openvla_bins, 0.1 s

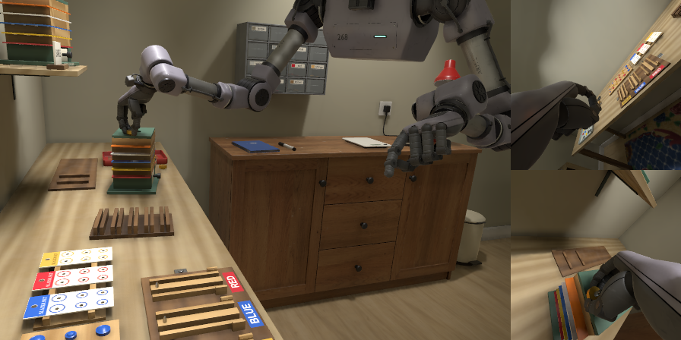R -364 -117 1174, -5 96 26, -79 -20 58, 21, tips 17 29 124, 22 64 125, 5 66 125, -12 43 56, -28 40 51. L 273 19 673, -15 95 -28, 80 28 52, 0, tips 32 -78 94, 26 -110 121, 5 -40 64, -11 -38 59, -27 -36 54. Base. Camera 396, 5 -97 -26

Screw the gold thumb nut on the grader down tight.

128 128 128 130 88 117 62 128 128 128 128 128 128 128 128 128 128 128 128 128 128 128 128 128 128 128 128 128 0 128 128 128 128 128 128 128 128 128 128 128 128 128 128 128 128 128 128
